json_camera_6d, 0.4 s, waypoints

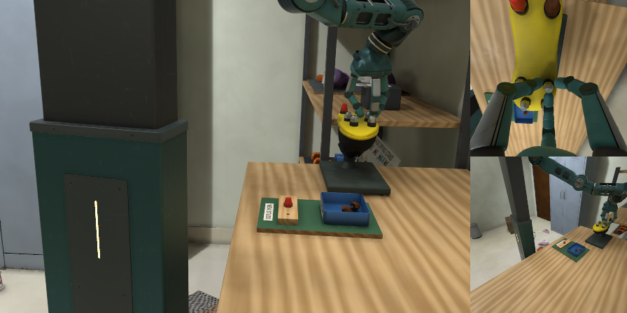R 332 -109 1226, 3 96 28, 88 10 -47, 23, tips 0 -20 152, 17 10 153, -17 10 153. Base. Camera 1207, 1 -97 -25
{"arm": {"position": [0.332, -0.109, 1.226], "rotation": [0.480, -0.257, 0.839, 0.876, 0.105, -0.470], "gripper": 0.023, "thumb": [0.000, -0.020, 0.152], "index": [0.017, 0.010, 0.153], "middle": [-0.017, 0.010, 0.153]}, "base": [0.000, 0.000, 0.000]}

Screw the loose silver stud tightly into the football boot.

{"arm": {"position": [0.333, -0.108, 1.227], "rotation": [0.602, -0.237, 0.762, 0.798, 0.139, -0.587], "gripper": 0.000, "thumb": [0.000, -0.014, 0.152], "index": [0.010, 0.006, 0.153], "middle": [-0.010, 0.006, 0.152]}, "base": [0.000, 0.000, 0.000]}
